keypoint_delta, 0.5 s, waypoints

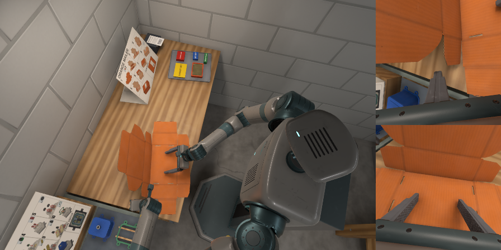R -72 1309 370, -66 75 -1, -1 0 100, 110. L -225 1267 140, -42 88 19, 91 41 9, 0. Base. Camera 1329, 4 90 43, 100 -4 0

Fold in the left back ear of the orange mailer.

R498512502503503500505504500 L502508503489496497490494497 B500500500
